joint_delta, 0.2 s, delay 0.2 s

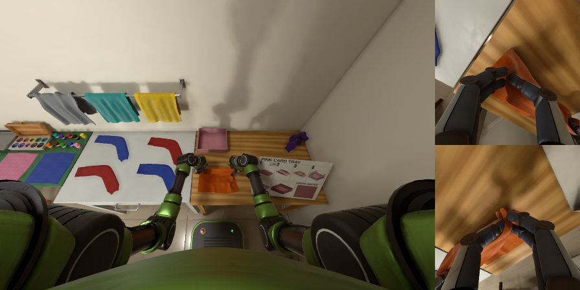R joints -8 -1 84 31 -55 127, 493 -115 91, 0 0 -100, -65 -76 0, 0, tips 0 -5 142, 12 7 144, -12 6 145. L joints -8 0 83 33 -58 122, 493 111 93, 0 0 -100, 59 -81 0, 0, tips 0 9 143, 12 -7 144, -12 -9 145. Torso joints 807. Base. Head 0 57. Camera 103 0 1019, 54 0 -84, 0 -100 0

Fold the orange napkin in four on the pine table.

R510449526515515474500t500513493i500489495m500490495 L476452523496533510500t500485493i500511495m500511495 B500500500
